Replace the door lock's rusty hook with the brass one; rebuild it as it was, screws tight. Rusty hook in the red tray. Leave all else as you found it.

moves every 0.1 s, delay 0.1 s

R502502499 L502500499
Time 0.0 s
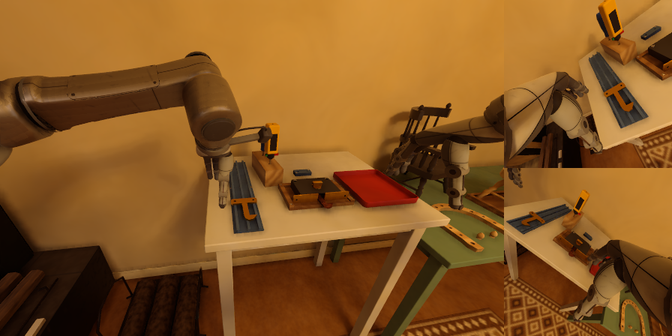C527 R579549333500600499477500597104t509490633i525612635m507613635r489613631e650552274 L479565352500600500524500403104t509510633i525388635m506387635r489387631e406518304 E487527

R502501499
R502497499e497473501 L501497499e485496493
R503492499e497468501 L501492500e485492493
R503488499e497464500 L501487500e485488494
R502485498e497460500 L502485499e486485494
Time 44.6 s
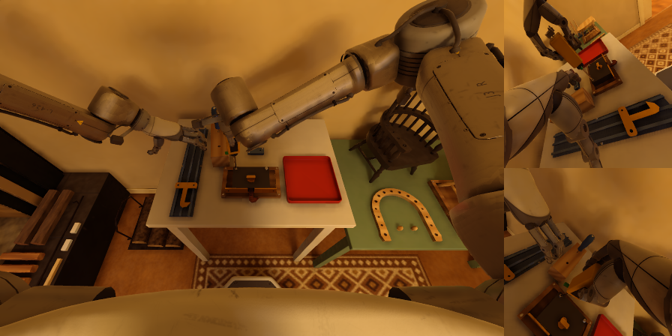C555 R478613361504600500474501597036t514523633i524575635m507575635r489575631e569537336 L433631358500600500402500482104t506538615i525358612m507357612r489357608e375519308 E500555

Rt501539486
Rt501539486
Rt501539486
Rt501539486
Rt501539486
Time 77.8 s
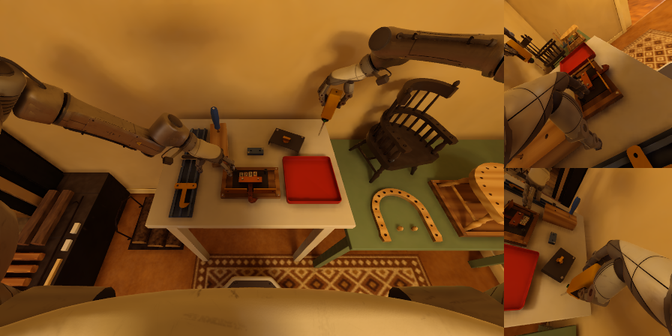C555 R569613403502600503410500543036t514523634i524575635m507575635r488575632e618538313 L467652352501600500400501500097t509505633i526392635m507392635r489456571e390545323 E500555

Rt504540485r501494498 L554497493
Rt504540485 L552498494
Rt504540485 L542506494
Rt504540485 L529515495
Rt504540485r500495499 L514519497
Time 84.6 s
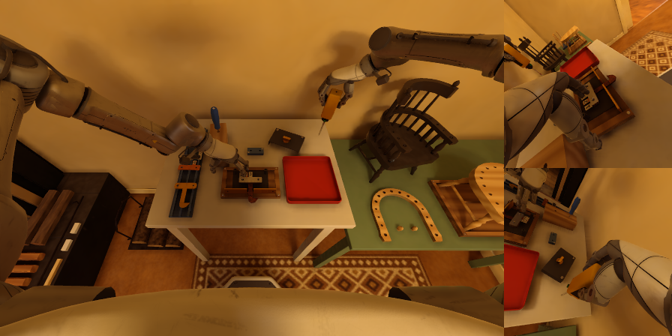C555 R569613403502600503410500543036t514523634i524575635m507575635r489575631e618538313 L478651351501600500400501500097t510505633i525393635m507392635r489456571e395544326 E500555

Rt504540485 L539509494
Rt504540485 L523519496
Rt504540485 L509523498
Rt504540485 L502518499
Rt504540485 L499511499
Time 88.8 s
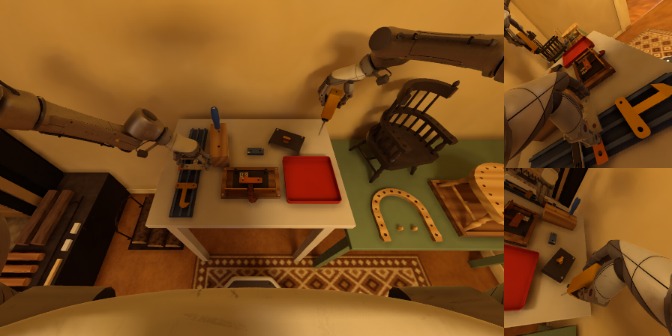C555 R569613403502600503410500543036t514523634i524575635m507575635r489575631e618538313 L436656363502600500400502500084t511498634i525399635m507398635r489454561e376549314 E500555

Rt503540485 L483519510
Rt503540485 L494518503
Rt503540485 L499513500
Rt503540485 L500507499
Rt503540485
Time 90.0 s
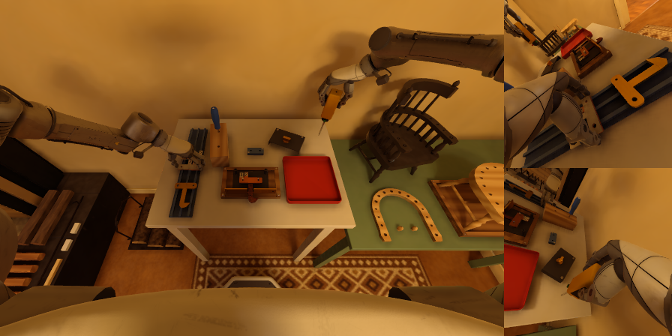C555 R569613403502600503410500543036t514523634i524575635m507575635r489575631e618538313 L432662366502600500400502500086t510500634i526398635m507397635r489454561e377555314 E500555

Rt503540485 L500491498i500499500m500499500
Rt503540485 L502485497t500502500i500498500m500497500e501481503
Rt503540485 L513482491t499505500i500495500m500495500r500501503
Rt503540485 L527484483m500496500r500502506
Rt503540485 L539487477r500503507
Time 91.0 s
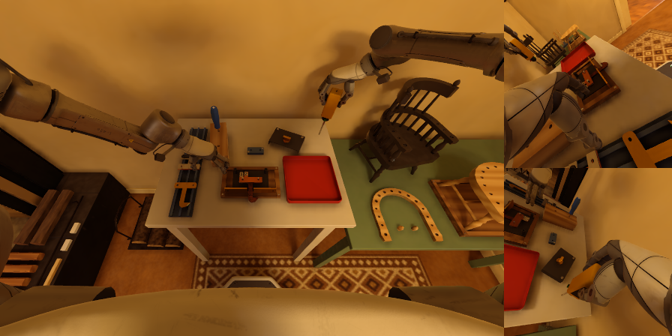C555 R569612403502600503410500543036t514523634i524575635m506575635r489575631e618537313 L459650354501600500400501500097t509505634i526392635m507392635r489457571e382543318 E500555

Rt503540485 L553500492
Rt503540485 L554500493
Rt503540485 L553500493
Rt503540485 L551501494
Rt503540485 L537511495
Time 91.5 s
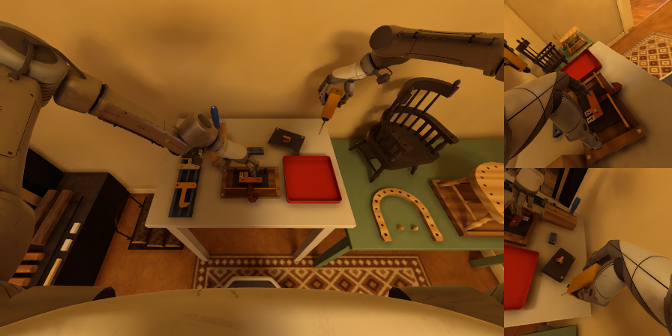C555 R569613403502600503410500543036t514523634i524575635m506575635r489575631e618537313 L489650350501600499400501500097t509505634i526392635m507392635r489457571e404544330 E500555

Rt503540485 L521522497
Rt503540485 L507524498
Rt503540485 L500519499
Rt503540485 L498511499
Rt503540485
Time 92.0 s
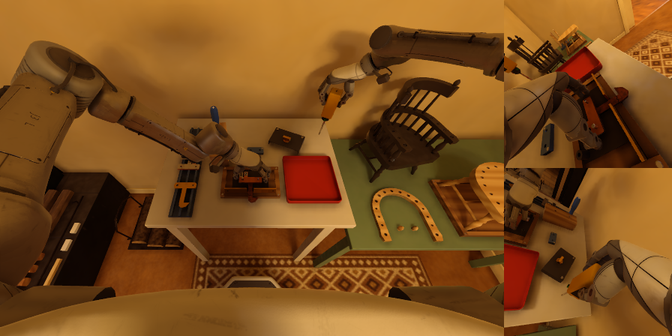C555 R569613403502600503410500543036t514523634i524575635m506575635r489575631e618537313 L495659349501600500400501500097t509505634i526392635m507392635r489457571e409553331 E500555

Rt503540485
Rt503540485
Rt503540485
Rt503540485
Rt503540485 Lt500498500i500502500m500501500
Rt503540486m500488496 L499501499t501495500i500506500m500505500
Rt503540486 L499502499t501495500
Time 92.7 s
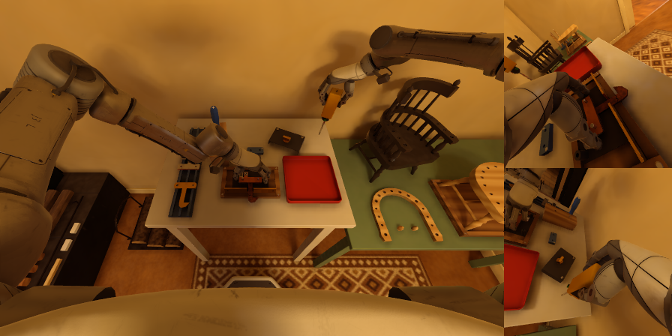C555 R569613403502600503410500543036t514523634i524575635m506575635r489575631e618537313 L495659349502600500400502500095t510504634i526394635m507393635r489457571e408553331 E500555

Rt503540485 Lt501495500i500506500m500505500
Rt503540485 Lt500499500i500506500m500505500
Rt503540485 Li500506500m500505500
Rt503540485 L499501499i500501500m500505500
Rt503540485 Lt500495501i500502501m500501500
Rt503540485 Lt501490501i499504501m500502500r500500498
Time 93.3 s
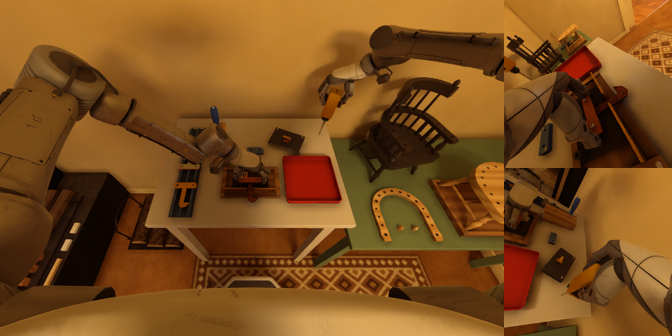C555 R569613403502600503410500543036t514523634i524575635m506575635r489575631e618537313 L495660350501600500400501500085t510502633i526400635m507400635r489457571e408554331 E500555

Rt503540485 Lt501488501i499506500r500500497
Rt503540485 Lt501489501m500503500r500500497
Rt503540485 Lt500490501m500504500r500500497
Rt503540485 Lt500491501i500506501r500500497
Rt503540485 Lt500490501r500500497
Rt502540485 Lt500490501r500500497
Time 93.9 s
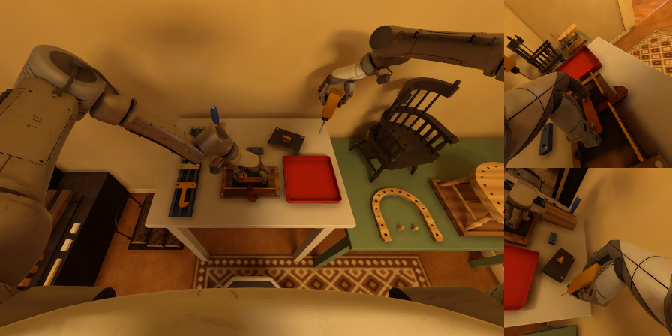C555 R569613403502600503410500543036t514523634i524575635m506575635r489575631e618537313 L495660350501600500400501500084t510500634i526401635m507400635r489457566e408554331 E500555

Rt502540485 L499495498t500490501r500499497
Rt502540485 L499488498t500490501r500499497
Rt502540485 L498481499t500490501
Rt502540485 L496478499t500490501r500499498
Rt502540485 L484482499t500490501
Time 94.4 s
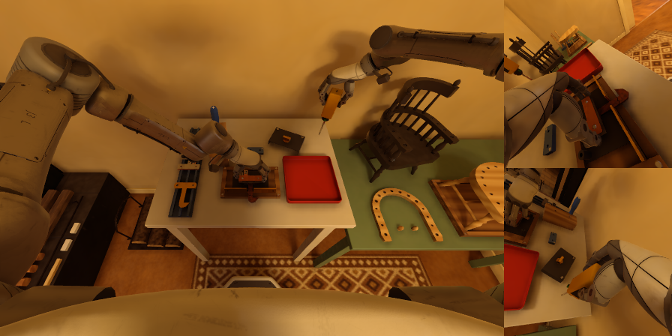C555 R569613403502600503410500543036t514523634i524575635m506575635r489575631e618537313 L495654349502600500400502500084t510500634i526401635m507400635r489456562e407547331 E500555

Rt502540485 L468489500t500490501r500498499
Rt502540485 L455496501t500490500
Rt502540485 L449500502t500490500
Rt502540485 L447501501t500490501
Rt502540485 L448501501t500490501
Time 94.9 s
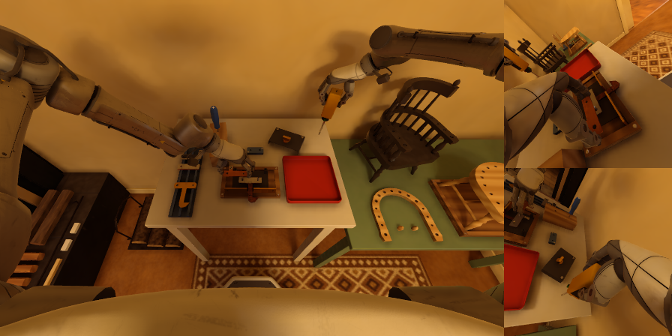C555 R569613403502600503410500543036t514523634i524575635m506575635r489575631e618537313 L479650350502600500400502500084t510500633i526401635m507400635r489453561e395543326 E500555

Rt502540485 L448502501t500490501
Rt502540485 L448503502t500490501
Rt502540485 L448506503t500490501
Rt502540485 L449510503t500490501
Rt502540485 L451514502t500490501
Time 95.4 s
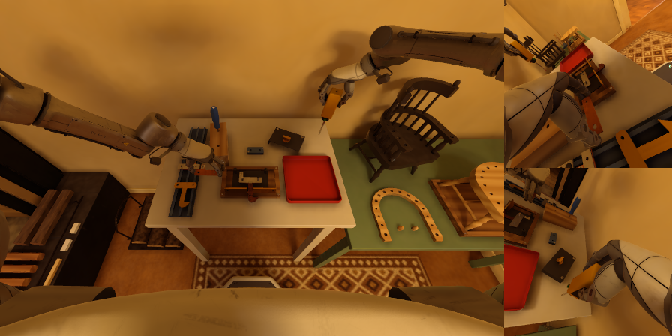C555 R569612403502600503410500543036t514523634i524575635m506575635r489575631e618538313 L449652352502600500400502500084t510500634i526401636m507400635r489453561e375543313 E500555

Rt502540485 L454515502t500490501
Rt502540485 L466518502t500490501
Rt502540485 L480520501t500490501
Rt502540485 L492519500t500490501
Rt502540485 L498513500t500490501
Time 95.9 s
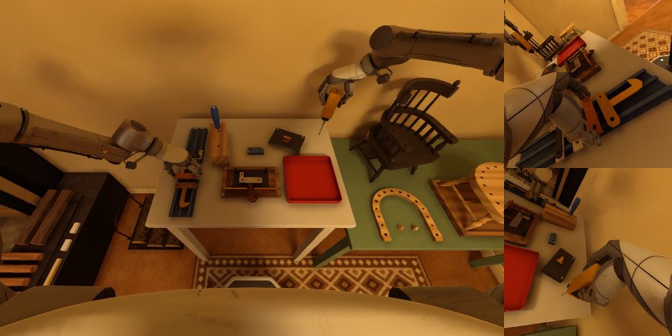C555 R569612403502600503410500543036t514523634i524575635m506575635r489575631e618538313 L432660353502600500400502500084t510500634i526401636m507400635r489453561e371550309 E500555

Rt502540485 L501507499t500490500
Rt502540485 Lt500490500
Rt502540485 Lt500490501
Rt502540485 Lt500490501
Rt502540485 Lt500492501i500505500m500503500
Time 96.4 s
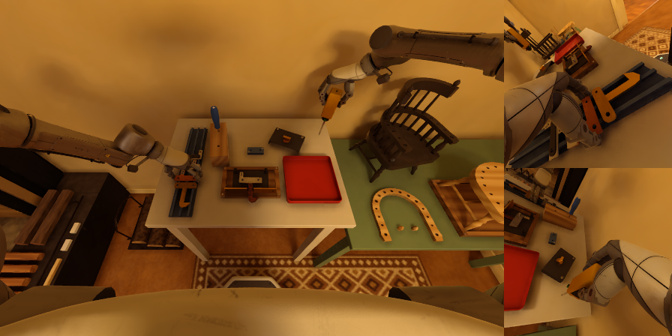C555 R569612403502600503410500543036t514523634i524575635m506575635r489575631e618537313 L432663353502600500400502500084t510500634i526401636m507400635r489453561e371552309 E500555

Rt502540485 L500500500t500497500i500502500m500501500
Rt502540485 L500499499t500500499i500499500m500499500
Rt502540485 L500498499
Rt502540485 L500497499t500501500i500499500m500499500
Rt502540485 L500492499i500499500m500499500
Rt502540485 L502486499t500503500i500498500m500498500
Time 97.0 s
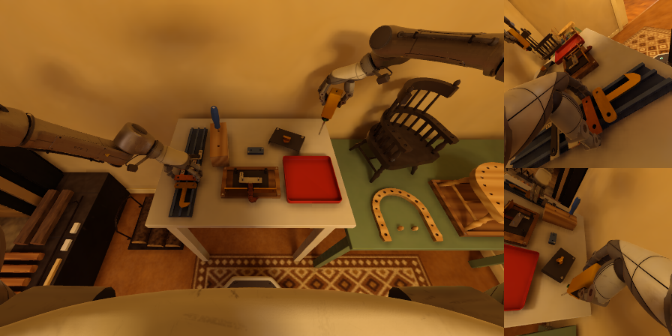C555 R569612403502600503410500543036t514523634i524575635m506575635r489575631e618537313 L432662353502600500400502500087t510502633i526399635m507399635r489453561e371550309 E500555

Rt502540485 L514483498t499505500i500494500m500494500r500501503
Rt502540485 L529483496t499504500r500502506
Rt502540485 L542484495t500501501r500503507
Rt502540485 L548485496i499499500r500502506
Rt502540485 L552489496r500501504
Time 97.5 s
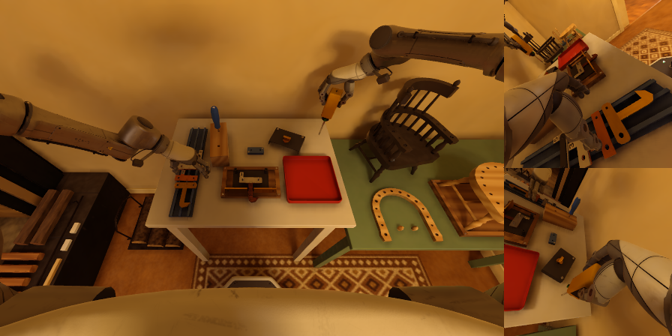C555 R569612403502600503410500543036t514523634i524575635m506575635r489575631e618538313 L445653352501600500400501500097t509506633i526393635m507393635r489456567e376543314 E500555

Rt502540485 L552493496r500500503
Rt502540485 L552496495
Rt502540485 L553499495
Rt502540485 L553500496
Rt502540485 L552501496
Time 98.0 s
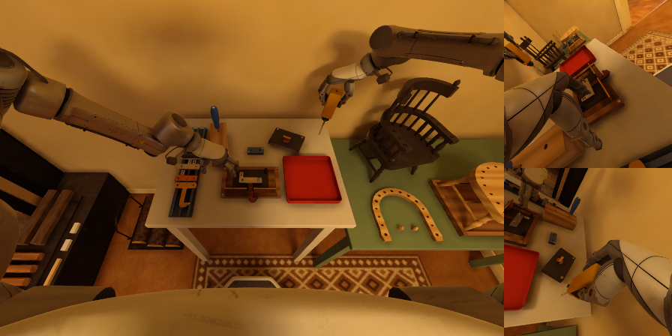C555 R569612403502600503410500543036t514523634i524575635m506575635r489575631e618537313 L472650351501600500400501500097t509506634i525393635m507393635r489457571e392543325 E500555

Rt502540485 L551501497
Rt502540485r500495499 L549504497
Rt502540485 L534513497
Rt502540485 L516523497
Rt502540485 L503524498
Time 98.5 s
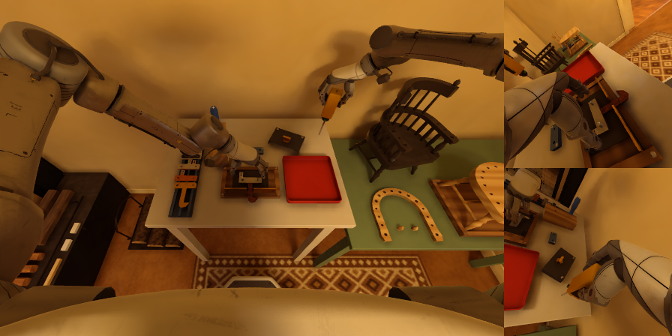C555 R568613403502600503410500543036t514523634i524575635m506575635r489575631e617537313 L494654350501600500400501500097t509506634i525393635m507393635r489457571e408549332 E500555

Rt502540485 L499519499
Rt502540485 L498511499
Rt501540485
Rt501540485
Rt501540485
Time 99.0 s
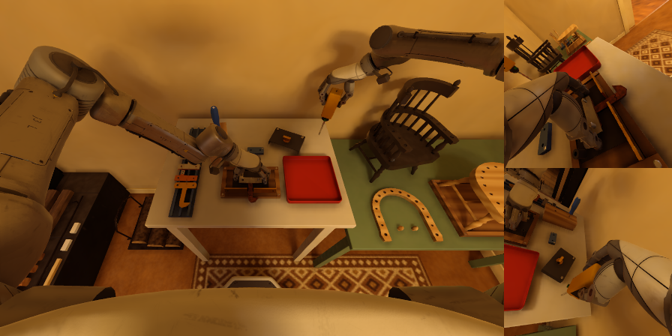C555 R569613403502600503410500543036t514523634i524575635m506575635r489575631e618537313 L495660349501600500400501500097t509506634i525393635m507393635r489457571e408554331 E500555

Rt501540485
Rt501540485
Rt501540485 Li500501500m499501500
Rt501540485 L499501500t501496500i500505500m499504500
Rt501540485 L500502500i500505500m500505500
Rt501540485 L500502499500501500500t501496500i500505500m500505500
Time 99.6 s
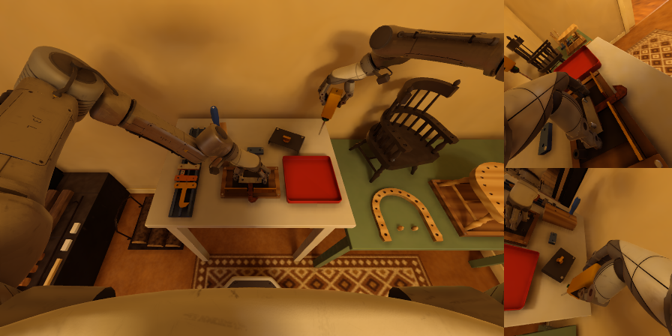C555 R569613403502600503410500543036t514523634i524575635m506575635r489575631e618537313 L495660350501600500400501500092t510503634i525396635m506395635r489457571e408554331 E500555

Rt501540485 L499502499t501496500i500505500m500505500
Rt501540485 Lt501495500i500505500m500505500
Rt501540485 Lt500499500i501500500m500505500
Rt501540485 Li500499500m500505500
Rt501540485 Lt500498500i500501500m500501500
Rt501540485 Lt500493501i500504501m500502501r500500499
Rt501540485 Lt501489501i500506500m500504500r500500497
Rt501540485 Lt501489501
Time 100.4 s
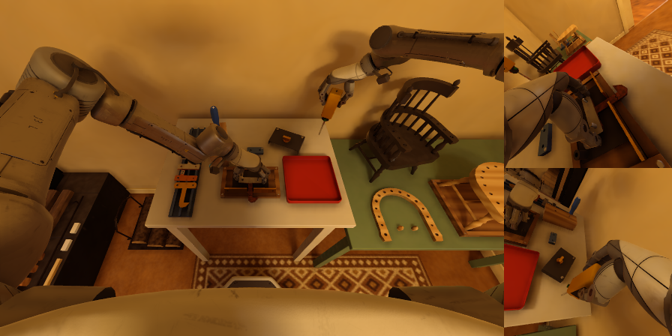C555 R569613403502600503410500543036t514523634i524575635m506575635r489575631e618537313 L495660350502600500400502501085t510501634i526400636m507399635r489456571e408554332 E500555

Rt501540485 Lt500490501r500500497
Rt501540485 Lt500491501r500500497
Rt501540485 L499501498t500491501r500500497
Rt501540486i499479494m500488496 L499496498
Rt501540486 L499488499t500491501r500499497
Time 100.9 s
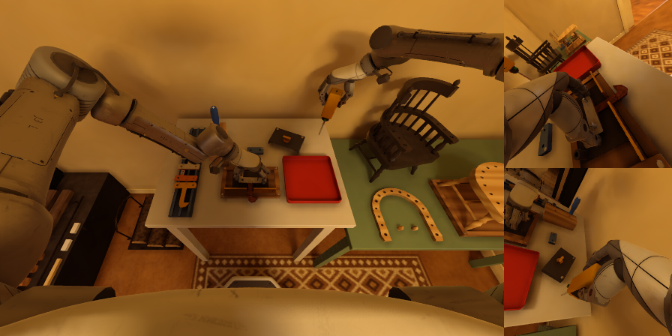C555 R569613403502600503410500543036t514523634i524575635m506575635r489575631e618537313 L495660350501600500400501501084t510500634i526400635m507400635r489456566e408553332 E500555

Rt501540485r500494499 L499481499
Rt501540485 L497479498
Rt501539485 L486482499t500491501i499505501r500499498
Rt501539485 L472487500
Rt501539485 L458493501
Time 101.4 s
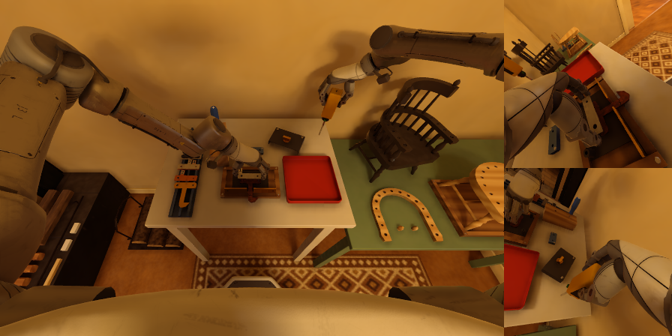C555 R569612403502600503410500543036t514523634i526575636m507576636r489575632e618537313 L493652350501600500400501501084t510500634i526400635m507400635r489455563e406546331 E500555

Rt501539485 L450498501
Rt501539485i497478493r500493498 L446500501
Rt501539485 L446501501500499500500t500491500r500499499
Rt501539485 L447502501t500491500
Rt501539485 L447503502t500491500
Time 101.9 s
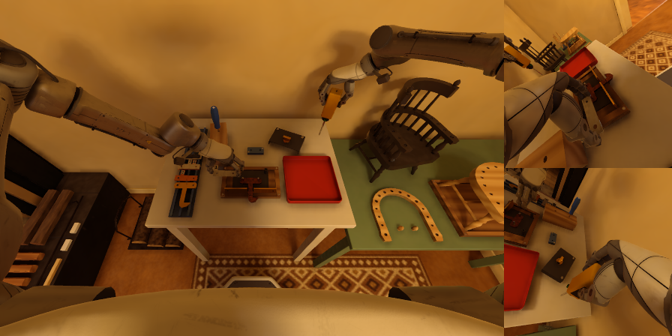C555 R569612403502600503410500543036t514523634i525575636m507576636r489575631e618537313 L466650351502600500400502500084t510500634i525400635m507400635r489454561e384543320 E500555

Rt501539485 L448505503t500491501
Rt501539485 L448509503t500491501
Rt501539485 L450512502t500491501
Rt501539485 L452514502t500491501
Rt501539485 L465517502t500491501
